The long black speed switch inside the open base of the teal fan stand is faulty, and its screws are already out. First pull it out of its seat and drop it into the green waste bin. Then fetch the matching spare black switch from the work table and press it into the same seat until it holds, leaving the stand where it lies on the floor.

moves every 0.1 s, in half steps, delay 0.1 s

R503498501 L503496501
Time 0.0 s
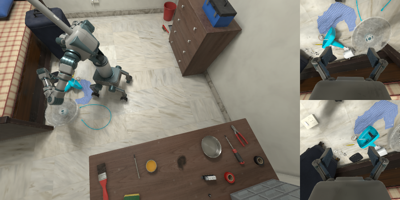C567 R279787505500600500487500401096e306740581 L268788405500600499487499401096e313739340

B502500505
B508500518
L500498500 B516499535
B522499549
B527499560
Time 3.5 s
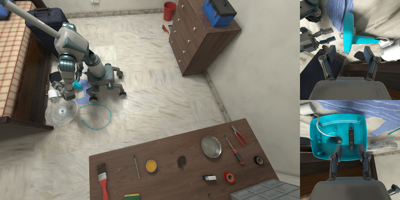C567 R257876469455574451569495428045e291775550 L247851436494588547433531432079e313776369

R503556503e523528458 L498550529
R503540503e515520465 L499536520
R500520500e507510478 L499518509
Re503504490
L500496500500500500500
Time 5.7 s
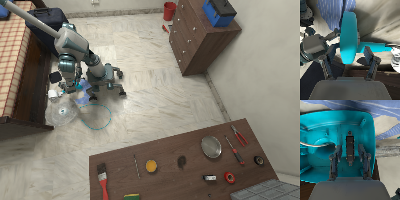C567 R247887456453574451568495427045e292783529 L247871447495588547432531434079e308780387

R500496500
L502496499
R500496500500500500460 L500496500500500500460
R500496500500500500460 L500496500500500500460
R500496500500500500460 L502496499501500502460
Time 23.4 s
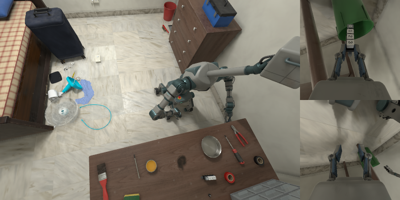C567 R626844328545588488571472564049e534756315 L762813309519567428595469496022e752756429

L533496409
L535498413
L533500416
L533500420
L528498435
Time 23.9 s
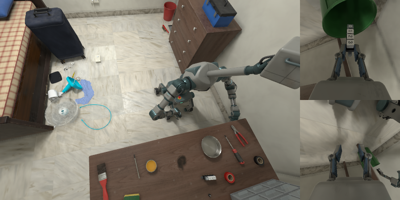C567 R626844328545588488571472564049e534756315 L773814283518567428595469495022e753760400

L521498452
L510498475
hold
hold
hold
hold
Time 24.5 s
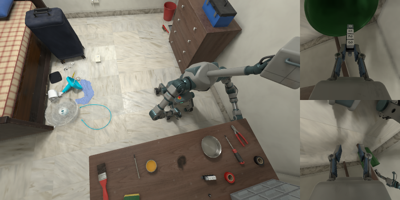C567 R626844328545588488571472564049e533756315 L775815276518567428595469495022e752760392

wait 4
L501536502499502498500
L507576502
L509594501
L509586501499500498532
L505552502
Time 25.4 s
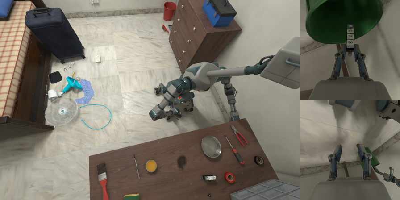C567 R626844328545588488571472564049e533756315 L777828276518566427595469494023e749763388

hold
L499496503
hold
hold
hold
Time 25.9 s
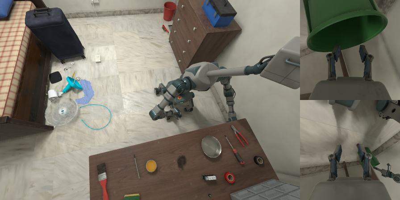C567 R626844328545588488571472564049e534756315 L778836276518566427595468494055e746764384

hold
hold
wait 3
L496494501
hold
hold
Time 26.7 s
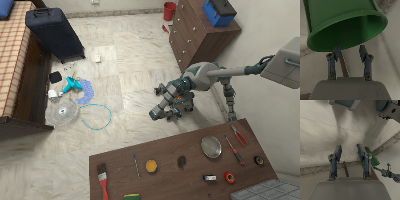C567 R626844328545588488571472564049e533756315 L778836276518566427595468495055e746764384

hold
L495474508
L490452520
L488440543506504498500
L486440560512512498500
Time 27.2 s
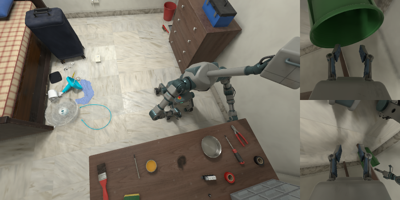C567 R626844328545588488571472564049e534756315 L776828281518567428594467493055e749763393

L487450571518520496500
L488464574521524494500
L487476575521526494500
L488476574522526496500
L488476574524526496500
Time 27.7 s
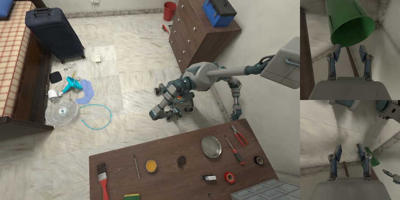C567 R626844328545588488571472564049e533756315 L773819298509578438589466471055e760751406

L490476574523528494500
L490478574523528494500
L491478575522526496500
L489476576522526496500
L490476572521526494500
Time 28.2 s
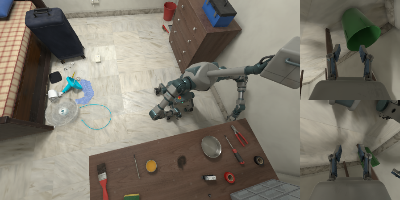C567 R626844328545588488571472564049e533756315 L771813317501588453577470444055e768735416

L492480560519520495500
L495486546516516496500
L497490527
hold
hold
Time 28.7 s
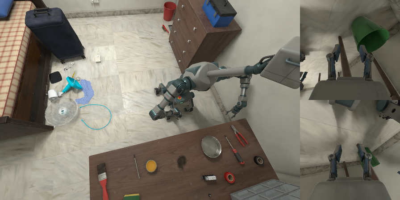C567 R626844328545588488571472564049e534756315 L769810329498594465567475430055e771724421

hold
hold
hold
L500498500
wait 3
R500496500 L500494500
R499490498e495498510 L499486498e499500496
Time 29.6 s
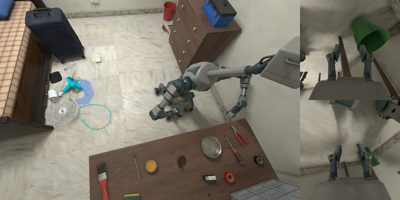C567 R626843328545588488571472564049e534756315 L770810329498594465567476430055e771724421

R501480496e491492522 L499476498e497496497
R499472498497500499500e492484524 L500468500e494490500
R499468498e494476524 L500464500e492486501
R499462498e495468523 L500460500500500500500e492482501
R499454498e495462521 L498452501e491476503
